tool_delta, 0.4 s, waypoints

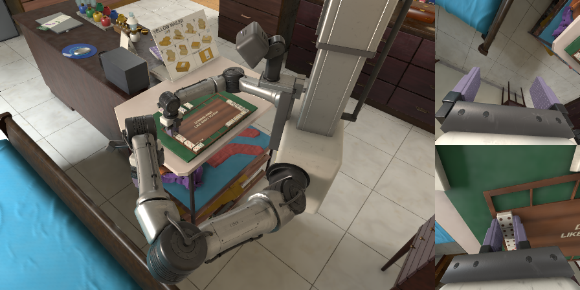R -181 982 1035, 0 100 0, 66 0 75, 23. L -179 707 565, 0 100 0, 32 0 95, 94. Base. Camera 1010, 2 72 70, 100 -3 0

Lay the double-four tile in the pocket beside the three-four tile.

R500500501500500500513 B500500500
